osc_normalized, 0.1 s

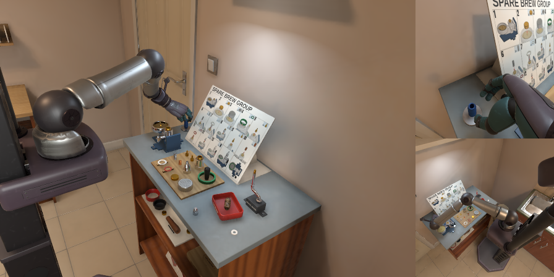R 670 363 82, 44 30 -85, 56 -83 0, 36, tips 15 21 124, 24 72 125, 6 72 125, -10 41 65, -22 39 59. Base. Camera -29 -757 713, 53 69 -49, 81 -58 6

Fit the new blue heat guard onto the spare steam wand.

[0.026, 0.011, -0.044, 0.000, 0.000, 0.000, 0.31, -0.001, 0.029, 0.000, 0.000, -0.015, -0.001, 0.000, -0.013, 0.000, 0.000, 0.000, 0.000, 0.000, 0.000, 0.000, 0.000, 0.000, 0.000]
